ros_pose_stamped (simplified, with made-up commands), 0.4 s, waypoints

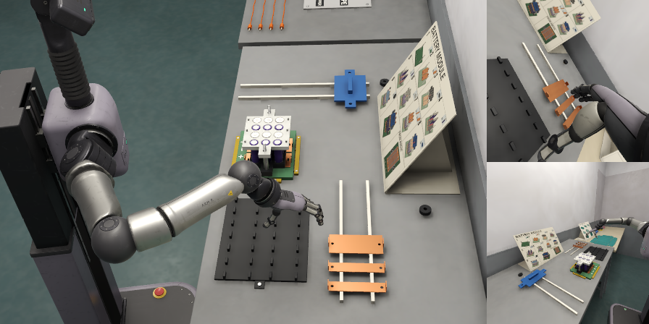R 516 -272 140, 0 0 -100, 100 9 0, 81, tips 13 -21 97, 17 98 99, 3 99 100, -11 99 97. Base. Camera 436 -1301 1263, -1 74 -67, 99 -7 -9
pose: {position: {x: 0.5157, y: -0.2719, z: 0.1402}, orientation: {x: -0.676, y: -0.737, z: 0.001, w: 0.000}}
gripper: {position: 0.0806}
thumb: {thumb_x: 0.0129, thumb_y: -0.0210, thumb_z: 0.0972}
index: {index_x: 0.0173, index_y: 0.0976, index_z: 0.0991}
middle: {middle_x: 0.0033, middle_y: 0.0988, middle_z: 0.0999}
ring: {ring_x: -0.0106, ring_y: 0.0992, ring_z: 0.0969}
base: {forward: 0.0000, left: 0.0000, turn_left: 0.000}

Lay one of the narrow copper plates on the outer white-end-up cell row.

pose: {position: {x: 0.6087, y: -0.3053, z: 0.0947}, orientation: {x: -0.723, y: -0.691, z: -0.005, w: -0.006}}
thumb: {thumb_x: 0.0129, thumb_y: -0.0135, thumb_z: 0.1019}
index: {index_x: 0.0173, index_y: 0.0895, index_z: 0.1038}
middle: {middle_x: 0.0034, middle_y: 0.0884, middle_z: 0.1054}
ring: {ring_x: -0.0106, ring_y: 0.0892, ring_z: 0.1023}
base: {forward: 0.0000, left: 0.0002, turn_left: 0.000}
